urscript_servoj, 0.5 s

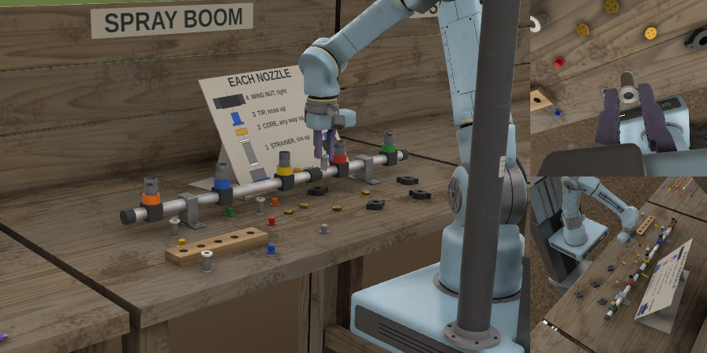R joints 34 20 46 117 -35 59 16, 467 23 963, 0 0 -100, -16 -99 0, 19. Torso joints 450. Base. Camera -745 1193 1375, 74 -62 -27, -64 -77 1
servoj([0.5951, 0.3496, 0.8043, 2.0416, -0.6030, 1.0323, 0.2769])
rq_move(187)
set_torso([0.450])
set_base([0.000, 0.000, 0.0000])

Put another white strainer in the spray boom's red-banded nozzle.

servoj([0.6605, 0.4758, 0.7091, 1.7358, -0.7072, 1.2569, -0.0141])
rq_move(213)
